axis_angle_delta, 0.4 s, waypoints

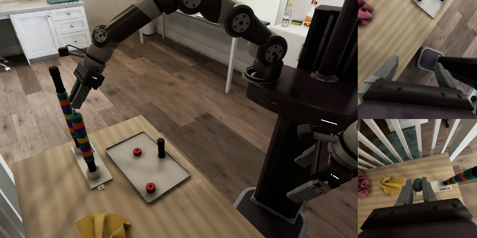R 570 -592 357, 59 -19 -79, -31 -95 0, 27. L 420 60 327, -5 -40 -92, -98 -16 12, 94. Base. Camera 873 60 763, -63 -49 -60, -61 79 0

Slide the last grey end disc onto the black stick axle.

right position: 1.3 -0.4 -0.5; rotation: 0.35 0.94 0.00 3.7; gripper: 0.0
left position: 0.0 0.0 0.0
base: 0.0 0.0 0.0
